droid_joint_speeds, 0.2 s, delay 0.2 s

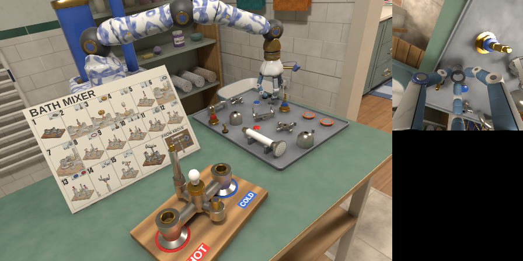R joints -51 74 12 41 -13 66 150, 427 528 45, 1 0 -100, 0 -100 0, 29, tips 0 -22 147, 20 12 146, -19 11 146. Torso joints 595. Base. Camera 1072 -220 498, -74 43 -52, 56 82 -13

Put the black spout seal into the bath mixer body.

[0.37, -0.46, 0.25, 0.70, -0.25, -0.22, -0.14, 0.81, 0.000, 0.000, 0.000, 0.000, 0.000, 0.000, 0.000, 0.000, 0.000, 0.002, 0.000, 0.000, 0.00]
